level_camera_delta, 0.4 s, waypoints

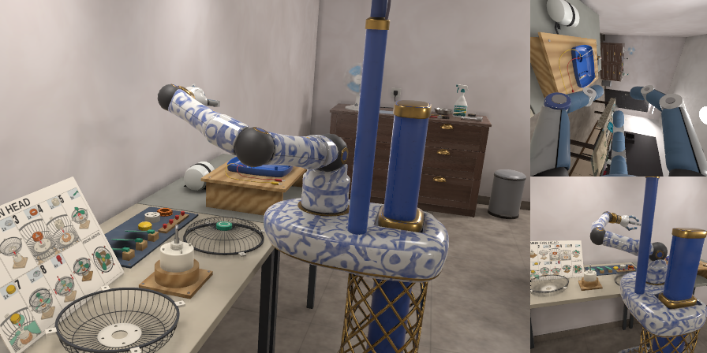R -179 256 1697, 28 19 94, 49 -87 3, 44, tips 0 -34 146, 24 14 146, -24 14 146. Base. Camera 682, 1 28 96, 100 -4 0

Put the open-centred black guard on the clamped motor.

R423551422493464477475t500507500i496498500m504498500
